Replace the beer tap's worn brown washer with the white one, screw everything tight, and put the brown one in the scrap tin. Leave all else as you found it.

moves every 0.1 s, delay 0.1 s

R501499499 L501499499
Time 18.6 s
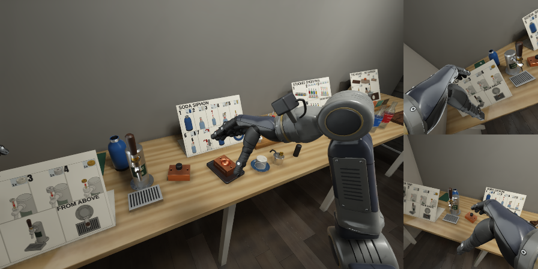C533 R514568335445583496464481591096t515488623i521606624m504606625r487607622l472604602e580601295 L395564315507598519544514411096t515512623i521394624m504394625r487393622l472396602e375579241 E507533

R501497499 L501497499
R501491498e500492500 L501490498e500491501
R501483498e500484500 L501482498e500483500
R501476498e500477501 L501476498e500477501
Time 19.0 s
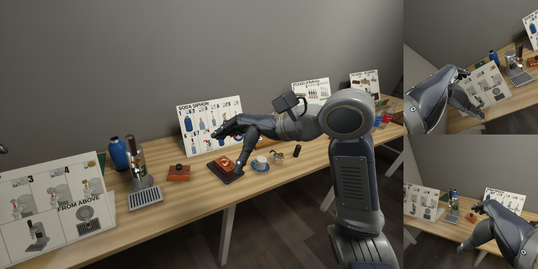C533 R514567335445583496464481591096t515488623i521606624m504606625r487607622l472604602e580600295 L394563314507598519544514411096t515512623i521394624m504394625r487393622l472396602e375578241 E507533

R501474498e500475502 L501474498e499475502
R501477499e500478501 L502477499e500478502
R501479499e500480500 L501479499e500480501
R501480499e500481500 L501479499e500480501
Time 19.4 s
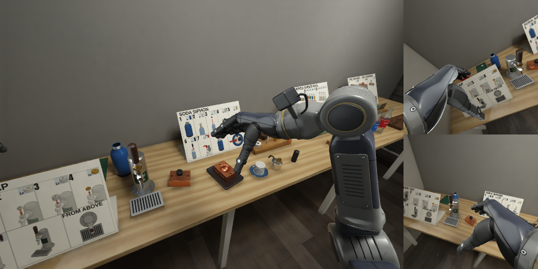C533 R514566335445583496464481591096t515488623i521606624m504606625r487607622l472604602e580599295 L395562315507598519544514411096t515512623i521394624m504394625r487393622l472396602e375577242 E507533

R501481499e500482499 L501480499e500481500
R501485498e500485497 L501485498e501485499
R501492498e500492497 L501492498e501492498
hold
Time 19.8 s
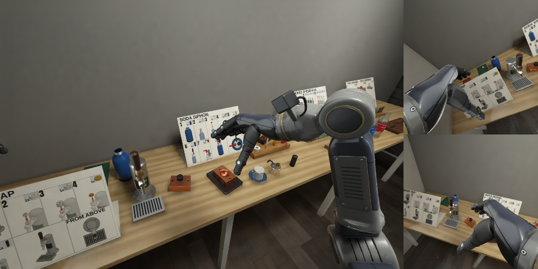C533 R514568335445584496464481591096t515488623i521606624m504606625r487607622l472604602e580601295 L394564314507598519544514411096t515512623i521394624m504394625r487393622l472396602e375579241 E507533

hold
hold
hold
hold
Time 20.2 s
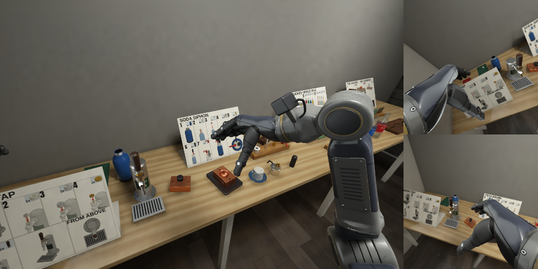C533 R514568335445583496464481591096t515488623i521606624m504606625r487607622l472604602e580601295 L395564315507598519544514411096t515512623i521394624m504394625r487393622l472396602e375579241 E507533

L503499499500501500500
L506501502499505501500
L512503507497510502500
L519505513496516504500
L525507517495522505500
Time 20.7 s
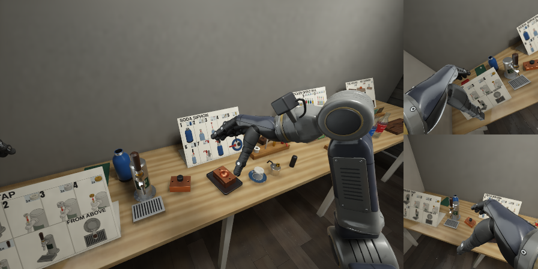C533 R514568335445583496464481591096t515488623i521606624m504606625r487607622l472604602e580601295 L397565316507598516537513408096t515512623i521394624m504394625r487393622l472396602e375579244 E507533

L532509519494527506500e501504533
L539511520494532506500
L545512521495537507500
L550512520496541508500
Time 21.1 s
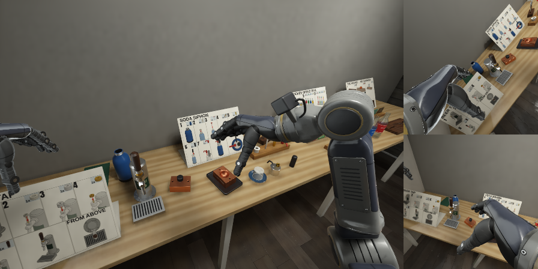C533 R514568335445583496464481591096t515488623i521606624m504606625r487607622l472604602e580601295 L412570326502600504490504401096t515512623i521394624m504394625r487393622l472396602e377579262 E507533

L555513518497544508500
L560513515498546507500
L563514511499548506500
L565513507501549505500
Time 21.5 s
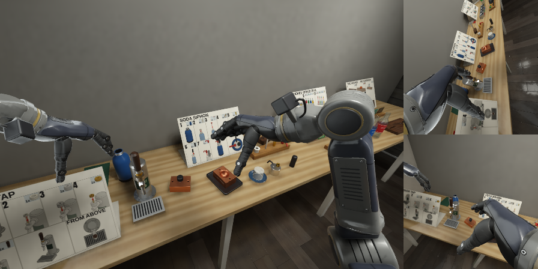C533 R514568335445584496464481591096t515488623i521606624m504606625r487607622l472604602e580600294 L433575333493600501436496423096t515512623i521394624m504394625r487393622l472396602e382579277 E507533

L565513503502548503500e531503544
L564512498503546501500e532502539
L561511493504544500500e535502536
L557510489504541499500e534502531
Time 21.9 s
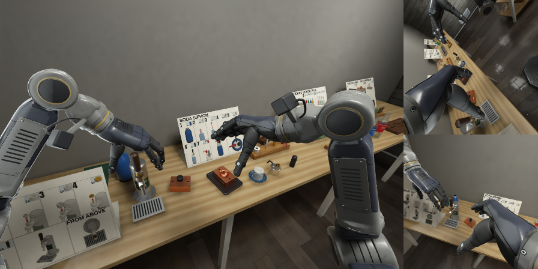C533 R514568335445583496464481591096t515488623i521606624m504606625r487607622l472604602e580600294 L464582335492599511400492494096t515512623i521394624m504394625r487393622l472396602e399580300 E507533

L553509487503537497500e533502526
L546508486503533496500e532502522
L539507486503528496500e528502517
L532505487502522497500e523501513
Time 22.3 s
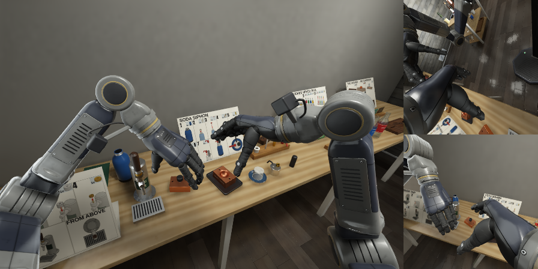C533 R514568335445583496464481591096t515488623i521606624m504606625r487607622l472604602e580600294 L484586331502599517409494542096t515512623i521394624m504394625r487393622l472396602e409581308 E507533

L523504489501516497500e517501509
L515502492501511498500
L507501495
hold
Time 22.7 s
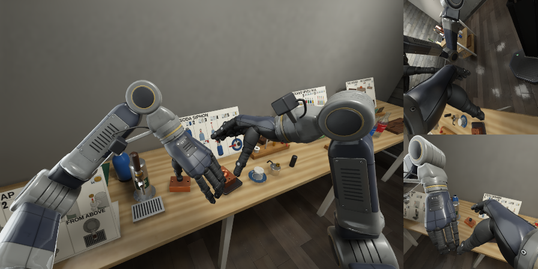C533 R514568335445583496464481591096t515488623i521606624m504606625r487607622l472604602e580600294 L496588326510598518424496565096t515512623i521394624m504394625r487393622l472396602e417581313 E507533

L499500499500500500500
hold
L500499499
hold
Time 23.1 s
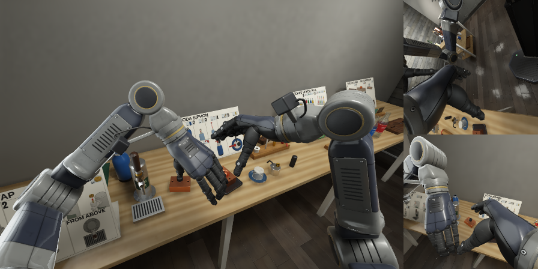C533 R514568335445583496464481591096t515488623i521606624m504606625r487607622l472604602e580600294 L496588326510598518424496565096t515512623i521394624m504394625r487393622l472396602e417581313 E507533

hold
L501499497
hold
L500499498
hold
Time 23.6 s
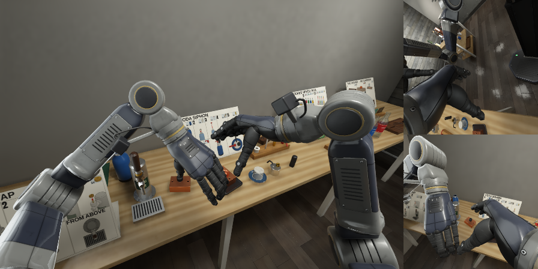C533 R514568335445583496464481591096t515488623i521606624m504606625r487607622l472604602e580600294 L496588326510598518424496565096t515512623i521394624m504394625r487393622l472396602e417581313 E507533

hold
R501500499
R504500500501500500500
R509501501502501499500
R515502503503502497500e513500494
R522504505504503496500e519498491
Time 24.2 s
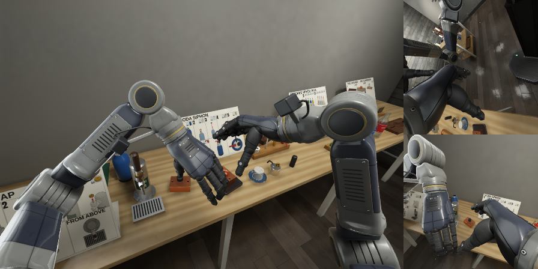C533 R517568336446584498465480591096t515488623i521606624m504606625r487607622l472604602e583601293 L496588326510598518424496565096t515512623i521394624m504394625r487393622l472396602e418581313 E507533

R530505506505504495500e522500488
R536507506505504494500e525501484
R542507506506504492500e528500481
R547508504506505491500e530500477
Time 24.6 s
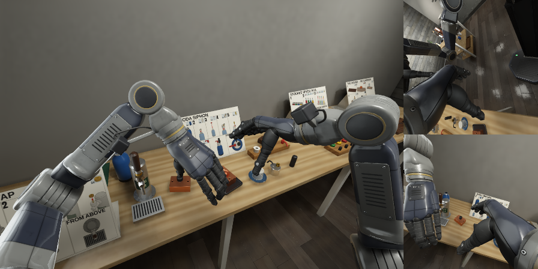C533 R528571339452588506468476592096t515488623i521606624m504606625r487607622l472604602e591601288 L496587326510598518424496565096t515512623i521394624m504394625r487393622l472396602e417581313 E507533

R551510502506506490500e531500472
R555511500506506489500e531500467
R558512496506506489500e530500463
R560512492505507488500e528500460
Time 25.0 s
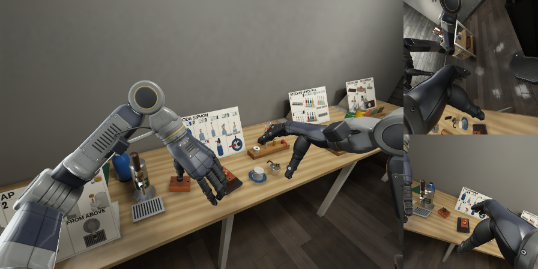C533 R554576341469593519472472592096t515488623i521606624m504606625r487607622l472604602e607601272 L496588326510598518424496565096t515512623i521394624m504394625r487393622l472396602e417581313 E507533

R561512489504507488500e526499457
R561513485503506488500e522499455
R559513480502506487500e518500453
R556512477502506488500e514499453
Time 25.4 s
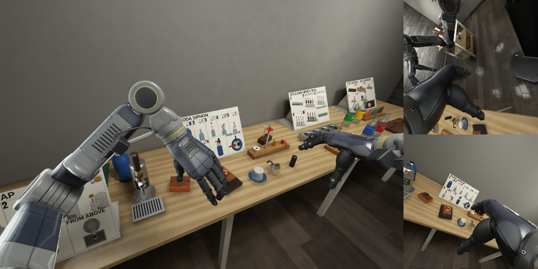C533 R582582336488596527476471593096t515488623i521606624m504606625r487607622l472604602e617601252 L496588326510598518424496565096t515512623i521394624m504394625r487393622l472396602e417581313 E507533

R552512474501506488500e510499454
R548512472500506489500e506499456
R543511472499506490500e503498458 L499499499
R538510472499505491500e499499462
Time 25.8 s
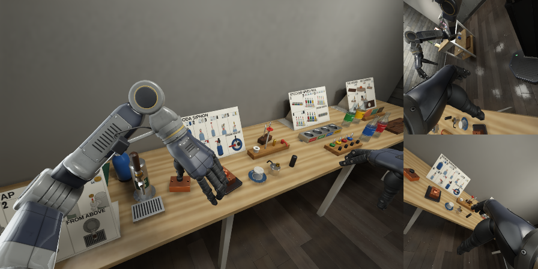C533 R605588326507596528480474594096t515488623i521606624m504606625r487607622l472604602e620601232 L496587326510598518424496565096t515512623i521394624m504394625r487393622l472396602e417581313 E507533

R533509473499504492500e497500466
R527508475499503494500e496500471
R521507478499503495500e496499476
R516505483499503496500e497499481
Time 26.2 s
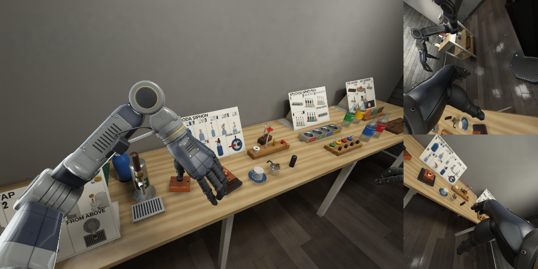C533 R619592316518595527483477596096t515488623i521606624m504606625r487607622l472604602e618601221 L496588326510598518424496565096t515512623i521394624m504394625r487393622l472396602e417581314 E507533

R511503487499502497500e498498487
R507501491499501498500
hold
hold
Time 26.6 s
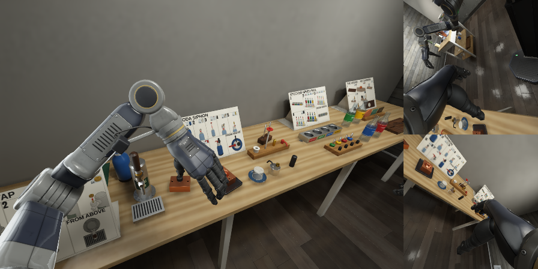C533 R625593310523594525484479596096t515488623i521606624m504606625r487607622l472604602e617601214 L496587326510598518424496565096t515512623i521394624m504394625r487393622l472396602e417581314 E507533

hold
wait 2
R498498498
hold
hold
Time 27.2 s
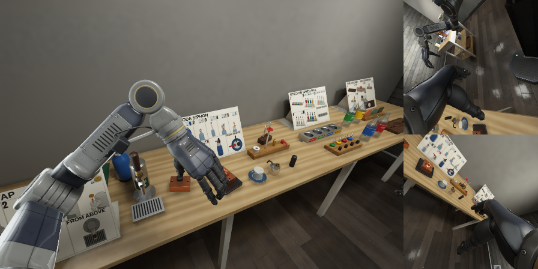C533 R625593310523594524484479596096t515488623i521606624m504606625r487607622l472604602e617600214 L496587326510598518424496565096t515512623i521394624m504394625r487393622l472396602e417581314 E507533

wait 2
Li501500500r500513502l500503502
Li502500500m501500500r501546492l502524507
Li502500500m502500500r502561468l506556494
Lr502548450l507560465
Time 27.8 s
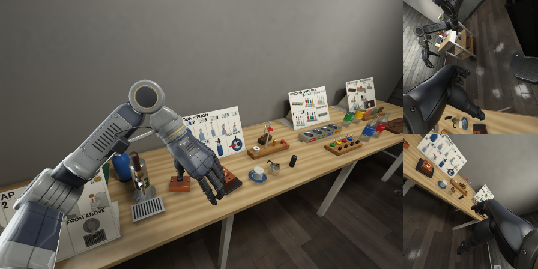C533 R625593310523594524484479596096t515488623i521606624m504606625r487607622l472604602e617600214 L496587326510598518424496565096t515512623i523395624m505394625r488440612l474426609e417581314 E507533

Lr502520459l504536454
Ll501508468
Ll500499486
Lr500500495
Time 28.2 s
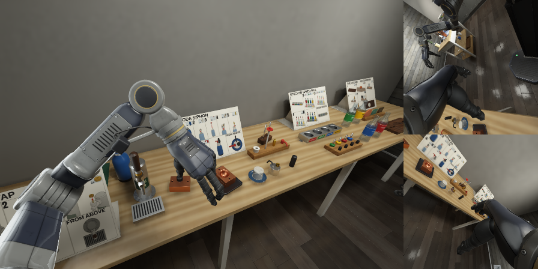C533 R625593310523594524484479596096t515488623i521606624m504606625r487607622l472604602e617600214 L496587326510598518424496565096t515512623i523394624m506394625r490460571l478461563e417581314 E507533

Rm500497500 Lr500500495l501500497
Ri498500500m500480498r500487501l500497502 Lr500499497
Ri496500500m500453483r500460494l502476507 Lr500500499
Ri495500500m502445459r502440468l506444494
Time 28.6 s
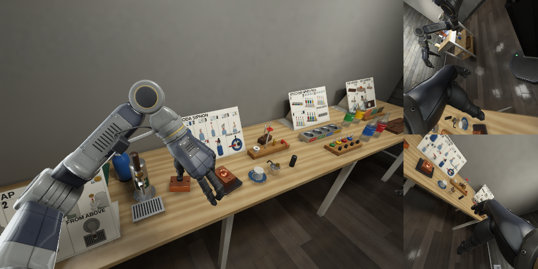C533 R625593310523594524484479596096t515488623i520606624m504592624r487598622l472602604e617600214 L496587326510598518424496565096t515512623i523394624m506394625r490460567l479461560e417581314 E507533

Rm503462455r503450451l507440465
Ri498500500m502486468r503477455l504464454
Rl501492468
Rl500501486
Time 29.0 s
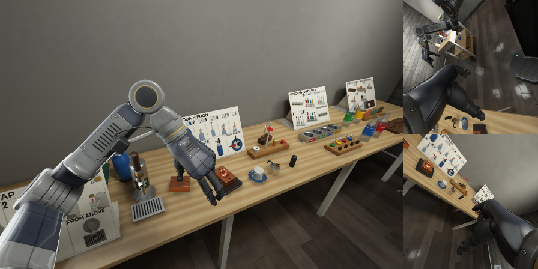C533 R625593310523594524485479596072t515488623i516605624m506544576r490540572l478538568e617600214 L496587326510598518424496565096t515512623i523394624m506394625r490460567l479461560e417581314 E507533

Rt500501500i500498500r500500497
Rt500510501i500490501l501500497
Rt500514501i500487501e499504505
Rt500514499i500485494
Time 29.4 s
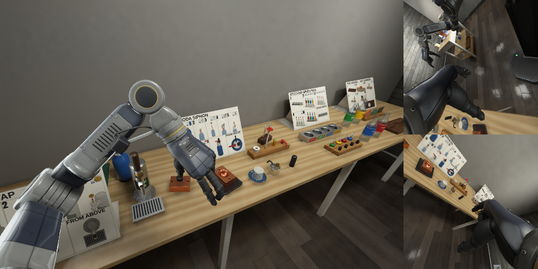C533 R625593310523594524484479596058t515497624i515596625m506544574r490540567l479539560e617601215 L496587326510598518424496565096t515512623i523394624m506394625r490460567l479461560e417581314 E507533

Rt500512493i500486487
Rt500513485i500487484
Rt501510485i501490489
Rt501511489i501491495
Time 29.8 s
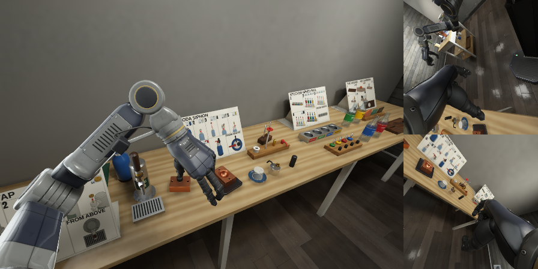C533 R625593310523594524484479596032t516514611i516577609m506544574r490540566l479539560e617602215 L496588326510598518424496565096t515512623i523394624m506394625r490460567l479461560e417581314 E507533

Rt500504496i500498499
Ri501497500
Rt500501499i500498499 B501500502
Rt501510497i502489496m500500498r500501498l500500498 B503500507
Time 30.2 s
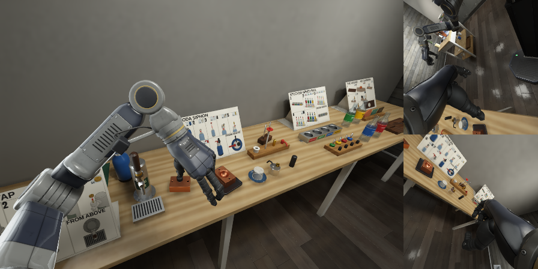C533 R625593310523594524484479596024t516519607i517572608m506544574r490540566l479539560e617602215 L496587326510598518424496565096t515512623i523394624m506394625r490460567l479461560e417581314 E507533

Rt500503499i500498499m500499500r500500499l500500499 B506500514
Rt501509498i502491498m500500498r500500498l500500499 B509501521
Rt500498501i499505502m500500501r500500501l500500501 B513501528
B516501535
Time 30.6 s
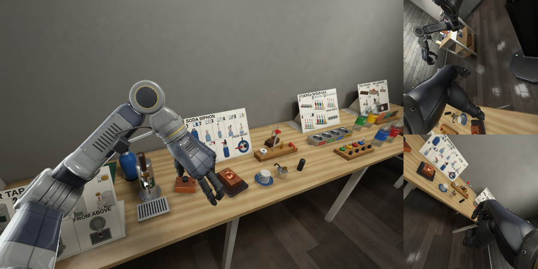C533 R625593310523594525484479596013t517526605i518564605m506544573r490540565l479539559e616602214 L496587327510598518424496565096t515512623i523394624m506394625r490460567l479461560e418581314 E507533

B519502542
B521502549
B524502555
B527503560
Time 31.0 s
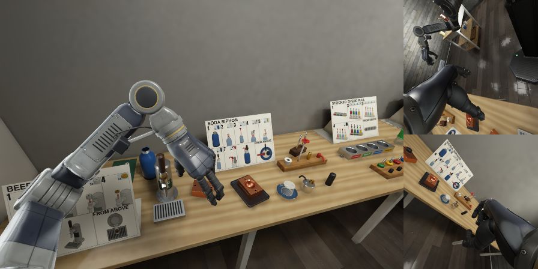C533 R625593310523594525484479596020t517523606i517571607m506544574r490540566l479539560e616602216 L496588327510598518424496565096t515512623i523394624m506394625r490460567l479461560e417581314 E507533

B529503564
B530503569
R498499499 B532504573
B534504576
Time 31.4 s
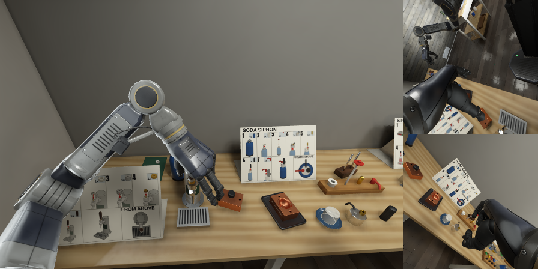C533 R625594310523594524484479596020t517523606i517571607m506544574r490540566l479539560e616602210 L496588326510598518424496565096t515512623i523394624m506394625r490460567l479461560e419581314 E507533

B535504579
B536505581
B536505583
B536505583
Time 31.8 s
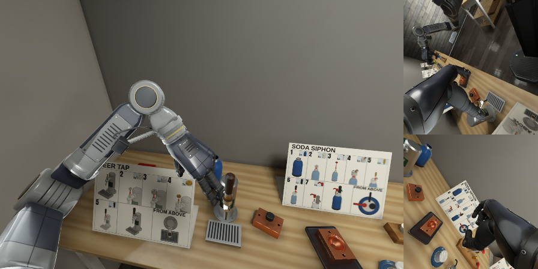C533 R624594310523594524484479596020t517523606i517571607m506544574r490540566l479539560e616602210 L496587326510598518424496565096t515512623i523394624m506394625r490460567l479461560e419581314 E507533

B537504583
B537504583
B536505582
B535505579
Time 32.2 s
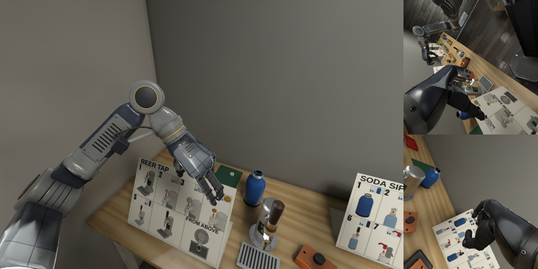C533 R624594310523594524484479596020t517523606i517571607m506544574r490540566l479539560e616602215 L496588326510598518424496565096t515512623i523394624m506394625r490460567l479461560e416581313 E507533

B534504576
B532504574
B530504570
B529503566
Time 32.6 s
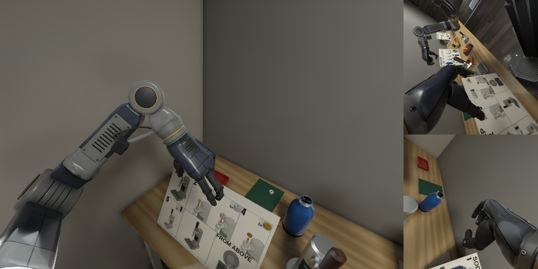C533 R625593309523594524484479597020t517523606i517571607m506544574r490540566l479539560e616602215 L496588326510598518424496565096t515512623i523394624m506394625r490460567l479461560e417581313 E507533

B527502561
B524502555
B522502549
B519502543
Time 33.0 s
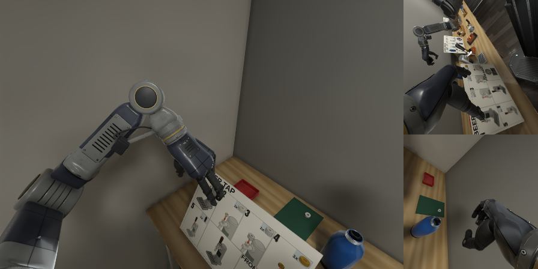C533 R625593309523594524484479597020t517523606i517571607m506544574r490540566l479539560e616602211 L496588326510598518424496565096t515512623i523394624m506394625r490460567l479461560e419581313 E507533

B516502537
B513501530
B510500523
B507500516
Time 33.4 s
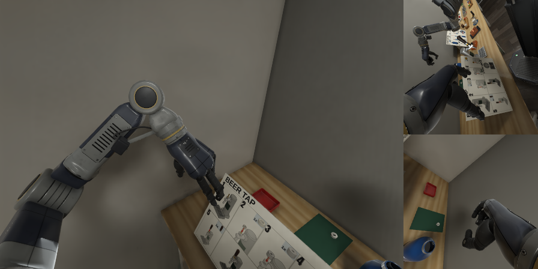C533 R625593309523594524484479597020t517523606i517571607m506544574r490540566l479539560e617602213 L496588326510598518424496565096t515512623i523394624m506394625r490460567l479461560e418581313 E507533

B504500508
hold
hold
hold
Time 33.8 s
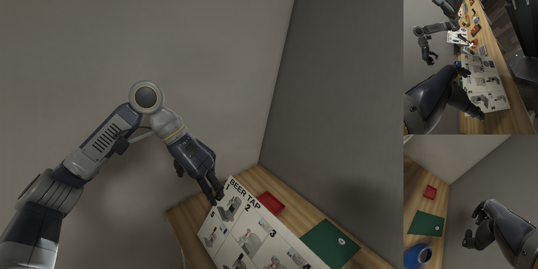C533 R625593309523594524484479597020t517523606i517571607m506544574r490540566l479539560e617602215 L496587326510598518424496565096t515512623i523394624m506394625r490460567l479461560e417581313 E507533

hold
hold
E498501
E481512
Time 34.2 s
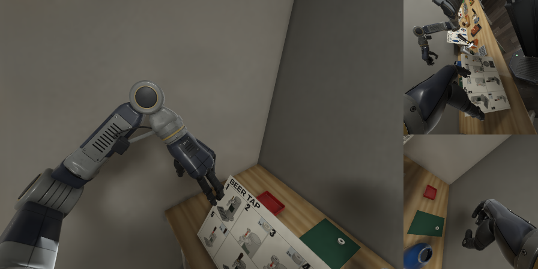C533 R625593310523594524484479596020t517523606i517571607m506544574r490540566l479539560e617602215 L496588326510598518424496565096t515512623i523394624m506394625r490460567l479461560e417581313 E507533

E454530
E426548
E414556
E423550
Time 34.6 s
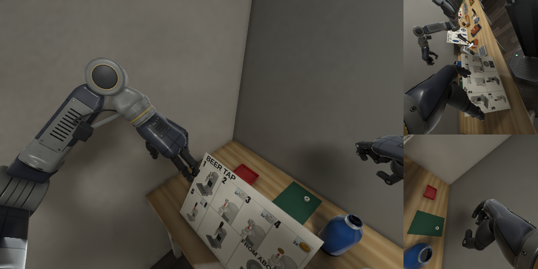C540 R605591335518594529465479591020t517523606i517571607m506544574r490540566l479539560e617599241 L476585325506598519412496548096t515512623i523394624m506394625r490460567l479461560e401578296 E496540

E450532
hold
hold
hold
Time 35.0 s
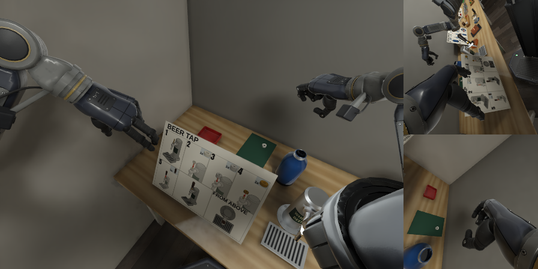C548 R580588357511594532446479581020t517523606i517571607m506544574r490540566l479539560e612596267 L456582319502598520404496527096t515512623i523394624m506394625r490460567l479461560e389575274 E483548

hold
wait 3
R499500499499501501500
R497504502498502502500
R494509505496503504500e500498505
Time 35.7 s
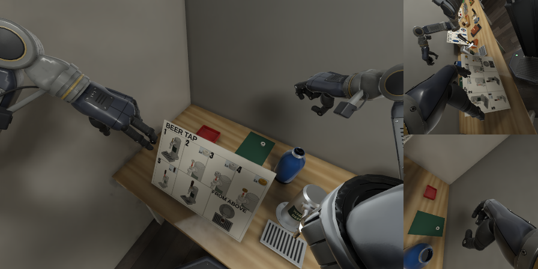C549 R579589358510595530447479582020t517523606i517571607m506544574r490540566l479539560e611596269 L456582318502598520404496527096t515512623i523394624m506394625r490460567l479461560e389575274 E483549

R491514508494506506500e501495507
R489518511492508507500e501494510
R487523513490510507500e500494514
R485528514489512508500e500493515
